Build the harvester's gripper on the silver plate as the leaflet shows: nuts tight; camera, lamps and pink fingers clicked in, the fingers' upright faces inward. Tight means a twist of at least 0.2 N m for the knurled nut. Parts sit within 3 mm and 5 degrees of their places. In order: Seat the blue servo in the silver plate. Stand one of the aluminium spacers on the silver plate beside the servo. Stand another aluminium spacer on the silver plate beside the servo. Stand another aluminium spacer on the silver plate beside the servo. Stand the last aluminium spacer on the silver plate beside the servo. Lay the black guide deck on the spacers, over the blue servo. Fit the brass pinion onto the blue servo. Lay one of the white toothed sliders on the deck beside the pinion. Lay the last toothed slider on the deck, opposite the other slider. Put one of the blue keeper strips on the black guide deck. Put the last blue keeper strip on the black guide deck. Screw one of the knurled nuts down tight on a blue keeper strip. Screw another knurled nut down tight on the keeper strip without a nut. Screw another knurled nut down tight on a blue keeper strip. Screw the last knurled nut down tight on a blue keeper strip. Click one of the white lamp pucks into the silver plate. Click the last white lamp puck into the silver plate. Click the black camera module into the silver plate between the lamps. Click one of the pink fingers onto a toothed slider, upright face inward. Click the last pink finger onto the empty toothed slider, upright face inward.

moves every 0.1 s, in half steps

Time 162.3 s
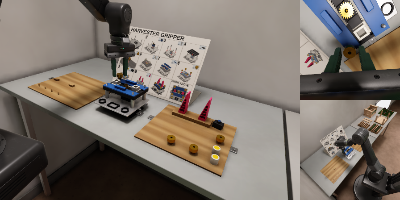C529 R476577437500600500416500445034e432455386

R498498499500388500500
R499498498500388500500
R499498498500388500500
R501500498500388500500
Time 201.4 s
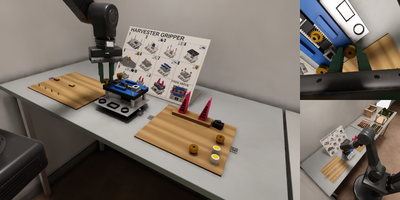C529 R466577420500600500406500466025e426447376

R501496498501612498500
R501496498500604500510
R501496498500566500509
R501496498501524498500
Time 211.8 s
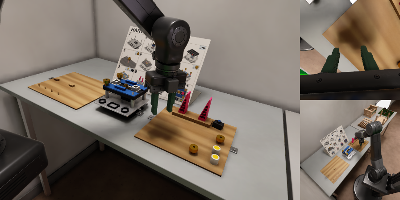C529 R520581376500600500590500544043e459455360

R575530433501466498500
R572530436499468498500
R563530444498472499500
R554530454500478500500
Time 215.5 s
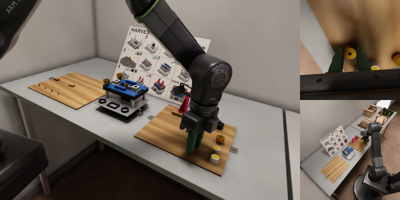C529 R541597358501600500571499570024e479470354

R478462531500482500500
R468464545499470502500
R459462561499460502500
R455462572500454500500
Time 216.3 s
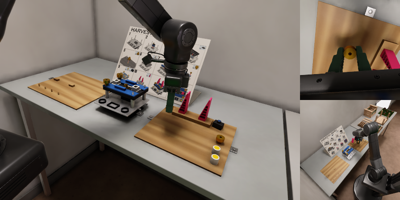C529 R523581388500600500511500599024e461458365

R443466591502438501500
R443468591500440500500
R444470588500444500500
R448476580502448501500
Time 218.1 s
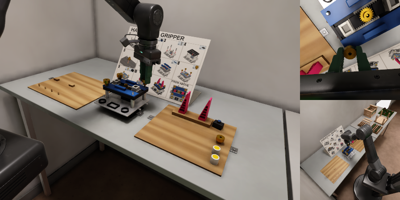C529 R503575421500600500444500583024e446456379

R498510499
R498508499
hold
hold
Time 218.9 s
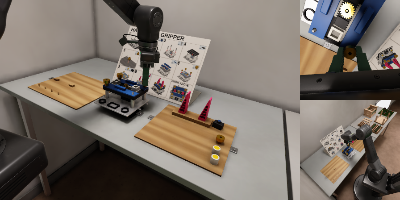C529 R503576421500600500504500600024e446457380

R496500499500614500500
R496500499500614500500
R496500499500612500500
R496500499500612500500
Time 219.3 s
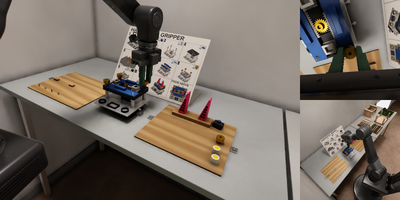C529 R503577421500600500576499565024e446457380

R498500499500614500500
R498500499500614500500
R498500499500612500500
R498500499500612500500
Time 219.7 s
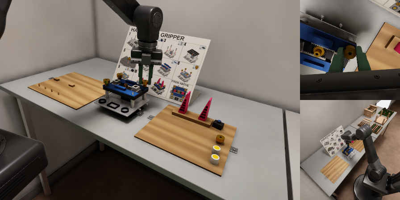C529 R503577421500600500599500487024e446457380

R498500499500612500500
R498500499500612500500
R498500499500612500500
R498500499500612500500
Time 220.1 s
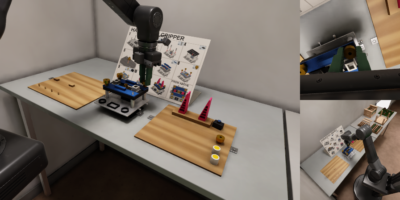C529 R503577421500600500557500418024e446457380

R498500499500612500500
R498500499500612500500
R498500499500612500500
R498500499500612500500
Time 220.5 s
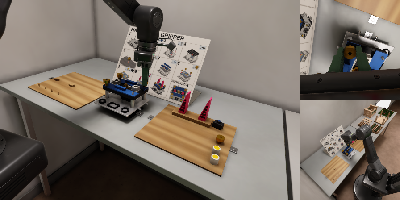C529 R503577421500600500477500403024e446457380

R498500499500612500500
R498500499500612500500
R498500499500612500500
R498500499500612500500
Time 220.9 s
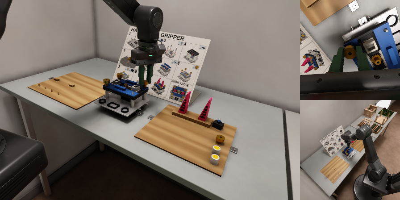C529 R503577421500600500413500451024e447457380

R498500499500612500500
R498500499500612500500
R498500499500612500500
R498500499500604500511
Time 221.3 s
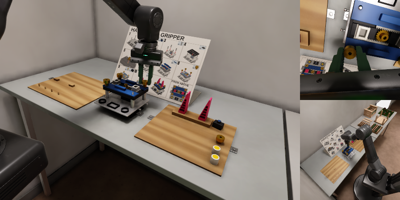C529 R503577421500600500405500531024e447457380

R498500499500564500500
R496500499500524500500
hold
R499498498500492500500
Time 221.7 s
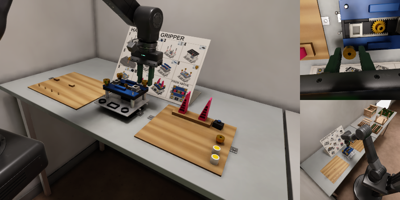C529 R503577422500600500413500549035e447457380

R499496498500452500500
R498498499501412498500
R498498499501392498500
R498498499500388500500
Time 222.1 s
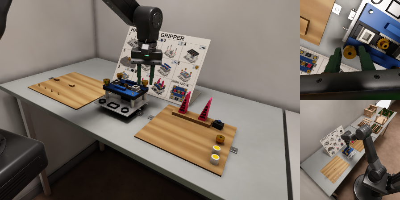C529 R503577422500600500401500487035e446457380

R499498498500388500500
R499498498500388500500
R497498497500388500500
R496498499500388500500
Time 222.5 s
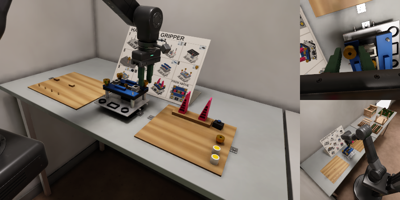C529 R503577421500600500443500418035e446457380

R498498499500388500500
R498498499500388500500
R498500499500388500500
R498500499500388500500
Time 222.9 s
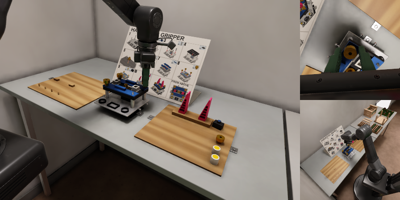C529 R503577422500600500523500403035e446457380

R499498498500388500500
R499498498500388500500
R498498499500388500500
R498498499500388500500
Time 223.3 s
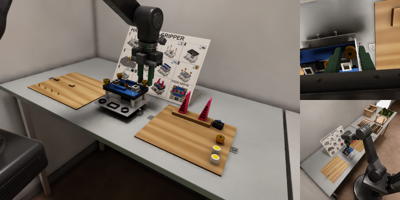C529 R503577422500600500588500452035e447457380

R498498499500388500500
R499498498501388498500
R498498499501388498500
R496498499500388500500
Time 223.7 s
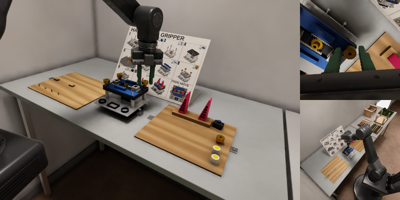C529 R503577422500600500595500532035e446457380

R496498499500388500500
R499498498500388500500
R499498498500388500500
R498498499500388500500
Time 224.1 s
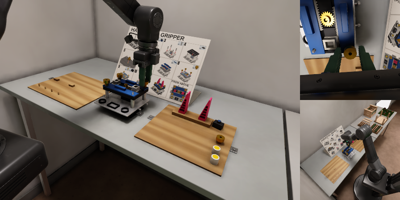C529 R503577421500600500540500592035e447457380

R498498499501388498500
R498498499501388498500
R498498499500388500500
R498500499500394500466
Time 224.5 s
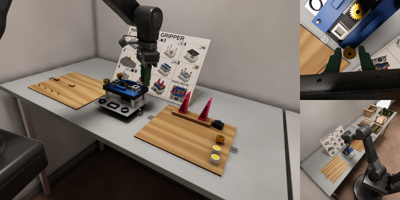C529 R503577422500600500459500591035e446457380

R499500498500432500500
R497498497500472500500
hold
hold
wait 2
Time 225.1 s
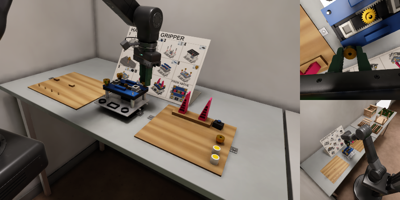C529 R503577421500600500440500580025e446457380

R498498499500546500500
R498498499500594500500
R498498499500612500500
R498498499500612500500
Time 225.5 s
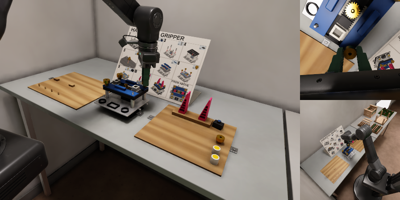C529 R503577421500600500491500600025e447457380

R498498499500612500500
R498498499500612500500
R498498499500612500500
R498498499500612500500
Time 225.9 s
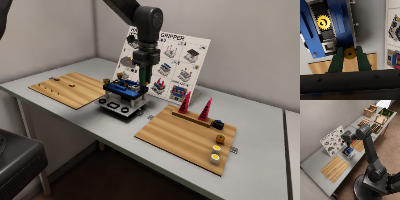C529 R503577421500600500567500574025e447457380

R498498499500612500500
R498496499500612500500
R498496499500614500500
R498496499500614500500
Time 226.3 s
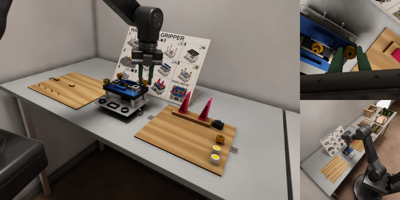C529 R503577421500600500600500499025e447457380

R498496499500612500500
R498496499500612500500
R498496499500612500500
R498496499500612500500
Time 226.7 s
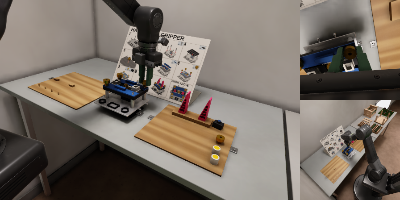C529 R503577421500600500567500425025e447457380

R498496499500612500500
R498496499500612500500
R498496499500614500500
R498496499500614500500
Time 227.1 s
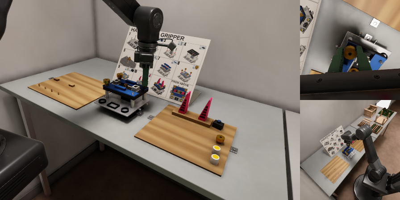C529 R503577421500600500489500401025e447457380

R498496499500612500500
R498496499500612500500
R498496499500612500500
R498496499500612500500
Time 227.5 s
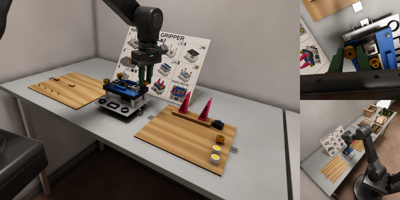C529 R503577421500600500419500441025e447457380

R498496499500612500500
R498496499500612500500
R498496499500614500500
R498496499500606500510
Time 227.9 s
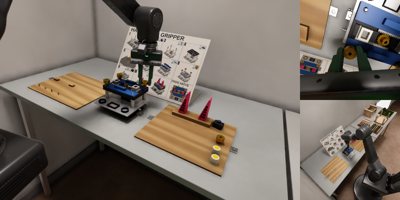C529 R503577421500600500402500521025e447457380

R498496499500566500509
R498496499500524500500
hold
R497498497500492500500
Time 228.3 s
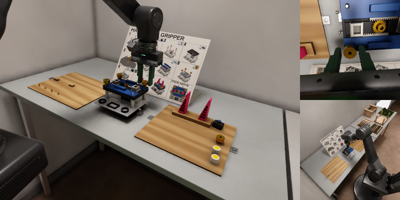C529 R503577422500600500413500549035e446457380

R497498497500452500500
R496498499500412500500
R498500499500392500500
R498500499500388500500
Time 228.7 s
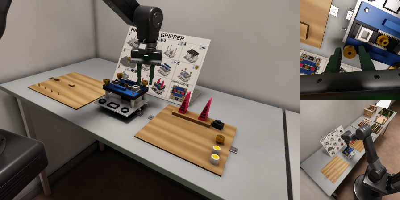C529 R503577422500600500400500497034e446457380

R499498498500388500500
R497498497500388500500
R498498499500388500500
R498498499500388500500
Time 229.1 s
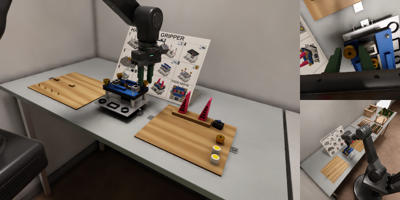C529 R503577421500600500435500424034e446457380

R498498499500388500500
R499498498500388500500
R498498499500388500500
R498498499500388500500
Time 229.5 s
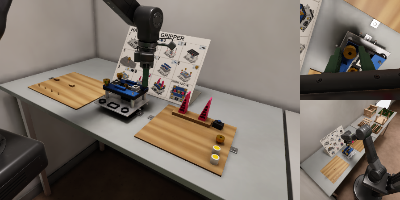C529 R503577421500600500513500401034e447457380

R498498499500388500500
R499498498500388500500
R499498498500388500500
R496498499500388500500
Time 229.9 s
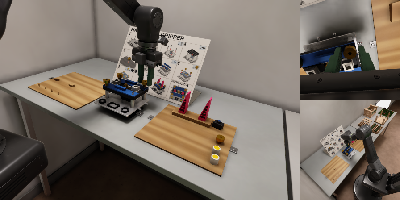C529 R503577421500600500582500443034e447457380

R496498499500388500500
R498498499500388500500
R498498499500388500500
R498500499500388500500
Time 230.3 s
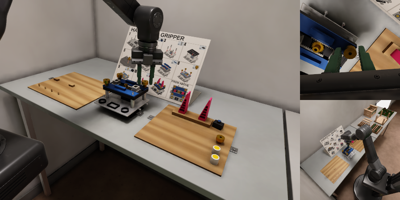C529 R503577421500600500597500523034e447457380

R499500498500388500500
R499498498502388501500
R498498499502388501500
R498498499501388498500
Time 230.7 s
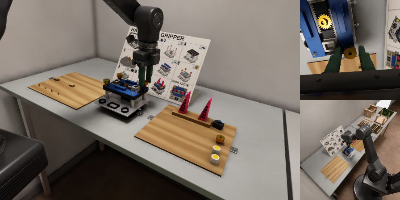C529 R503577421499600500549500587034e447457380

R498498499501388498500
R496498499500388500500
R499498498500388500500
R499498498500396500466
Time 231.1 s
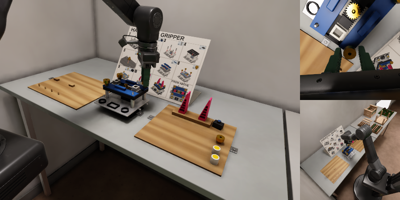C529 R503577421500600500468500595034e446457380

R498498499500432500500
R498498499500472500500
hold
hold
